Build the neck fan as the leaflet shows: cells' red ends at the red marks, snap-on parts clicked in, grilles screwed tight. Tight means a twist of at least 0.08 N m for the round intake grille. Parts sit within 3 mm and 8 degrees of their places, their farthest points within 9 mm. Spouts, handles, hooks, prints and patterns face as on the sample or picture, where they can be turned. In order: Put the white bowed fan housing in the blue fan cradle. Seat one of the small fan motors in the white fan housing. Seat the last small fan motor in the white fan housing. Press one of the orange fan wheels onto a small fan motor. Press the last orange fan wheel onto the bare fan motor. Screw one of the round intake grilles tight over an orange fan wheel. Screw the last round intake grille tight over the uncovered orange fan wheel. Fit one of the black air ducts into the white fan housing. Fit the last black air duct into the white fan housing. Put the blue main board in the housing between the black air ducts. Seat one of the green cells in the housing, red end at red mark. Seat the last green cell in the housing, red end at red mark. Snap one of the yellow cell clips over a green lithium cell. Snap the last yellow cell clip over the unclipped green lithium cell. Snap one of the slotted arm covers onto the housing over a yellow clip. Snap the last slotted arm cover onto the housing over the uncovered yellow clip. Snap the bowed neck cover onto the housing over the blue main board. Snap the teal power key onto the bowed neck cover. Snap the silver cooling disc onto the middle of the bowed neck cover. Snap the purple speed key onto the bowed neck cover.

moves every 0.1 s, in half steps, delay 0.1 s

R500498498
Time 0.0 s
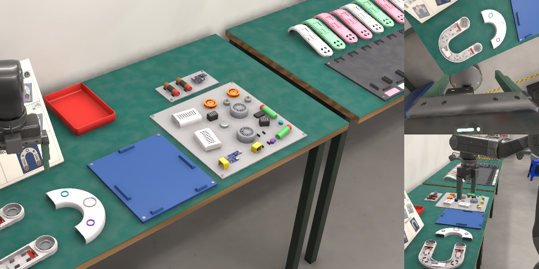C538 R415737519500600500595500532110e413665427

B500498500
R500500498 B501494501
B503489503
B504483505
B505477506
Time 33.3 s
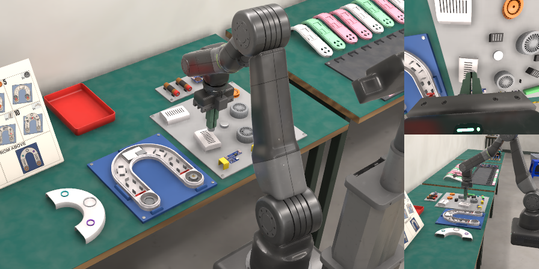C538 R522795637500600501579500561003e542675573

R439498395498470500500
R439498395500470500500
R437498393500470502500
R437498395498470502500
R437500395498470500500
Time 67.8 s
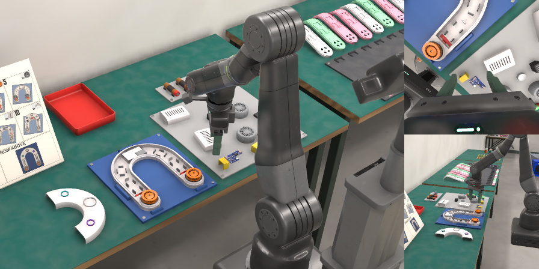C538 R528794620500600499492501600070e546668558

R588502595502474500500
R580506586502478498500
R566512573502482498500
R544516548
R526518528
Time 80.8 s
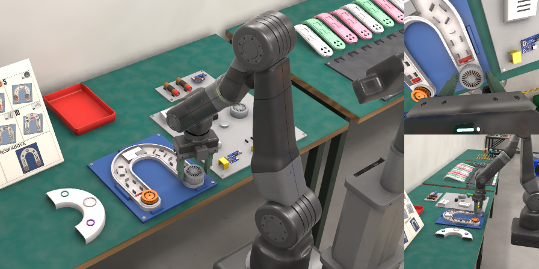C538 R511802594499600500589501546066e541667549

R502498500502390500500
R500498500500388498500
R500500500500388498500
R500500500500388500500
R502500498500390500500
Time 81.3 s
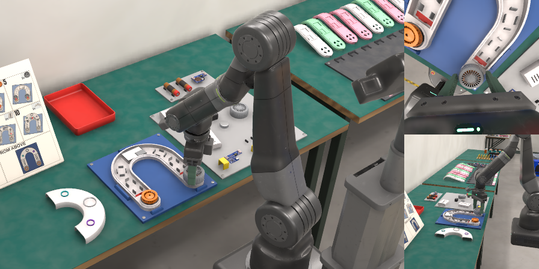C538 R511801594500600500505500600066e541667549

R500498498500390500500
R500498500500388500500
R502500500500388500500
R502500500500390500500
R500500500500390502500
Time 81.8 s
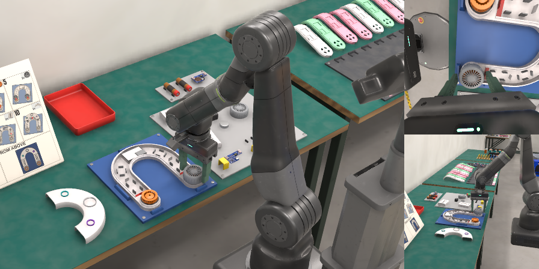C538 R512801594500600500416500555066e541667549

R500498500500388502500
R502498500502388500500
R502498498502394500500
R500500498500416500500
R500500500500444500500
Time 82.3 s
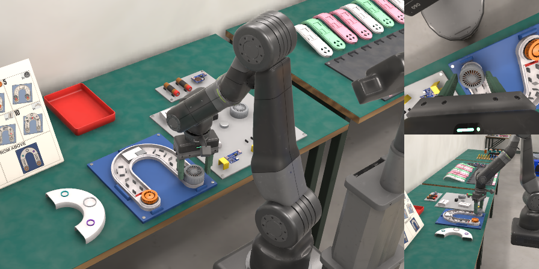C538 R512801594500600500409500459066e541667549

R500500500500472500500
R502498500500490500500
hold
R500500500
R500500500500502500486
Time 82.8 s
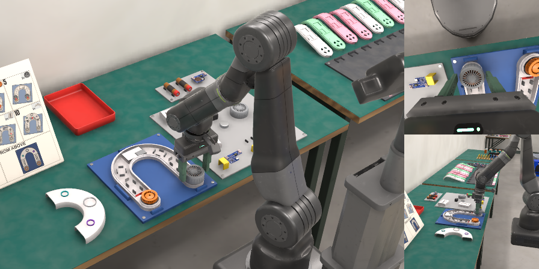C538 R512801594500600500418500442066e541667549

hold
hold
hold
R502500500500502500500
R502500500500518500494
R502500500500542500500
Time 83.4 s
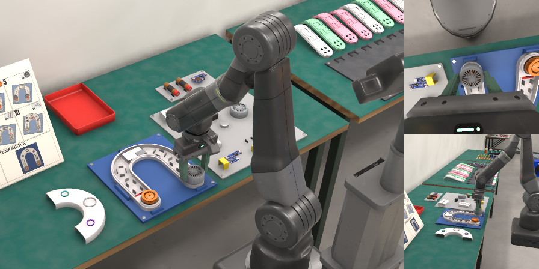C538 R511801594500600500418500443057e541667549

R502500500500572500500
R502500500500598500500
R502500500500608500500
R502500500500610500500
R502500500500612500500
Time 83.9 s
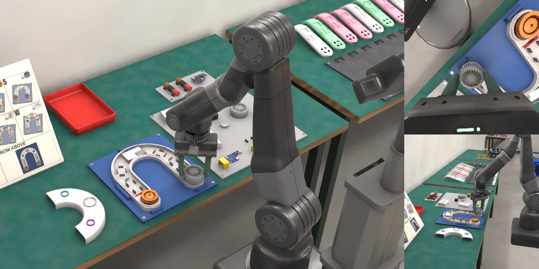C538 R511801594500600500401500511057e541667549

R502500500500612500500
R502500500500610500500
R500500500500610500500
R500500500500612500500
R500500500500612500500
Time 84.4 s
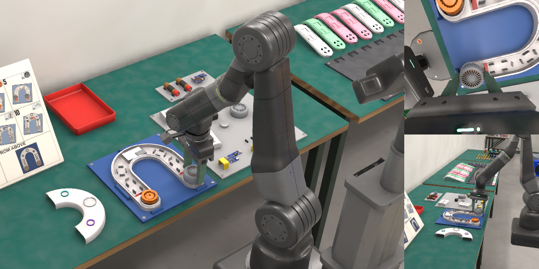C538 R511801594500600500459500591057e541667549

R502500500500612502500
R502500500500612500500
R502500500500610500500
R502500500500610500500
R502500500500612500500
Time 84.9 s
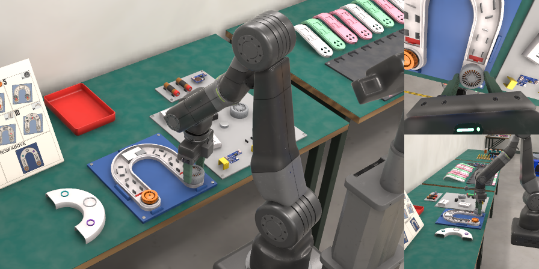C538 R511802594500600500558500582057e541667549

R502500500500612500500
R502502500500610500500
R502502500500610500500
R502502500500612500500
R502502500500612500500
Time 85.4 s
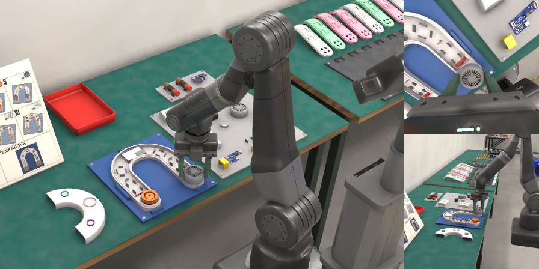C538 R511802594500600500600500491057e541667549

R502502500500612500500
R502502500500612500500
R502502500500610500500
R502502500500610500500
R502502500500612500500
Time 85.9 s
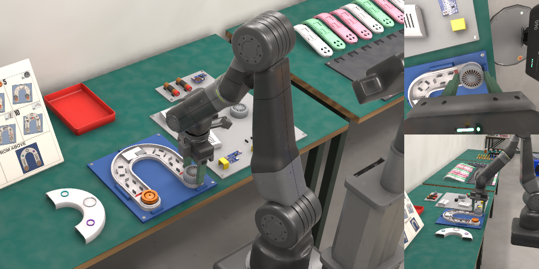C538 R511802594500600500543500410057e541667549

R502502500500608500500
R502502500500584500500
R502502500500556500500
R502502500500530500500
hold
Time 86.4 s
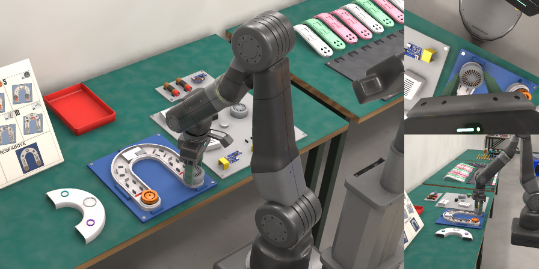C538 R511802594500600500461500408057e540668549

hold
R502502498500500500510
R502502498500500500509
hold
hold
R502500500
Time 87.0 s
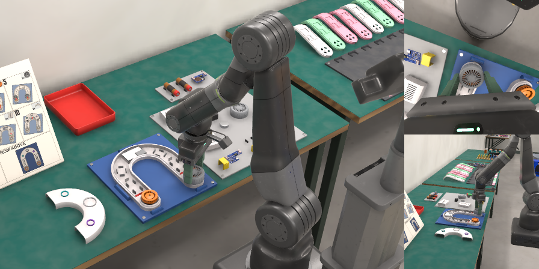C538 R511802594500600500456500410066e540668549

hold
R500498500500496500500
R500500500500480500500
R500500500500458500500
R502500500500428500500
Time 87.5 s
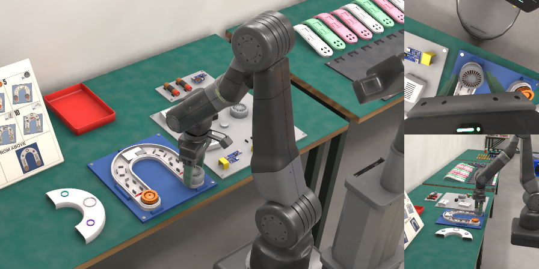C538 R511802594500600500462500407066e540668549

R502498500500404500500
R502498498500394500500
R500498498500394500500
R500498500500392500500
R500498500500392500500
